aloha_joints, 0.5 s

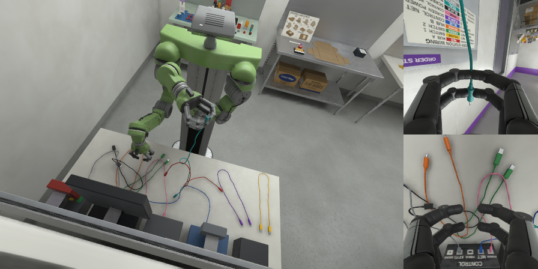R joints 5 -30 80 71 105 165 10, 442 -229 129, 5 0 -100, 0 100 0, 22, tips 18 -19 131, 18 19 131, -18 19 130, -18 -19 131. L joints -50 26 82 47 39 127 71, 492 89 634, 64 76 -14, -77 64 0, 0, tips 19 5 129, 18 -4 130, -18 -10 129, -18 11 129. Torso joints 744. Base. Camera 893 94 1124, -59 -2 -81, -23 96 14
[-0.873, 0.447, 1.425, 0.813, 0.687, 2.220, 1.238, 0.00, 0.019, 0.005, 0.129, 0.018, -0.004, 0.130, -0.018, -0.010, 0.129, -0.018, 0.011, 0.129, 0.091, -0.516, 1.388, 1.246, 1.837, 2.879, 0.172, 0.18, 0.018, -0.019, 0.131, 0.018, 0.019, 0.131, -0.018, 0.019, 0.130, -0.018, -0.019, 0.131, 0.744, 0.000, 0.000, 0.000]

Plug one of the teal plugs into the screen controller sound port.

[-0.875, 0.722, 1.353, 0.686, 0.706, 2.149, 1.208, 0.00, 0.019, -0.015, 0.112, 0.018, 0.028, 0.099, -0.018, 0.021, 0.102, -0.018, -0.021, 0.102, 0.092, -0.516, 1.389, 1.246, 1.837, 2.879, 0.171, 0.18, 0.018, -0.019, 0.131, 0.018, 0.019, 0.131, -0.018, 0.019, 0.130, -0.018, -0.019, 0.131, 0.744, 0.000, 0.000, 0.000]
